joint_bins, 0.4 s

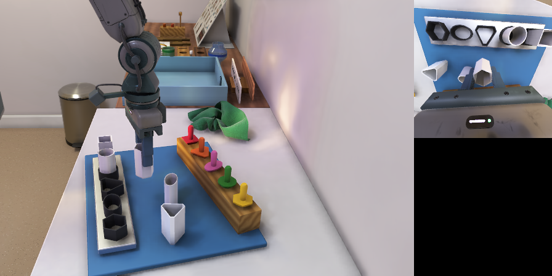R joints 8 37 -4 117 6 26 -26, 494 -87 118, -1 0 -100, -16 99 0, 35. Torso joints 570. Base. Camera 427 -801 552, 24 84 -48, 97 -26 3

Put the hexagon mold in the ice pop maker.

181 123 143 142 107 118 60 70 128 128 128 128
